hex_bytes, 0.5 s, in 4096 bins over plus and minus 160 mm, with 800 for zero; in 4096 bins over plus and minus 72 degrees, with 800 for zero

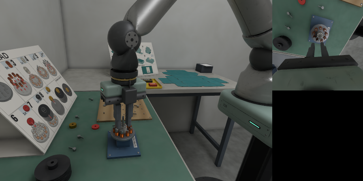R -27 235 366, 0 100 0, 88 0 47, 20. Base. Camera 1133, 1 35 94, 100 -4 0

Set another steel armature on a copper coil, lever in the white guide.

90783F6957FE7F9A32D11800800800
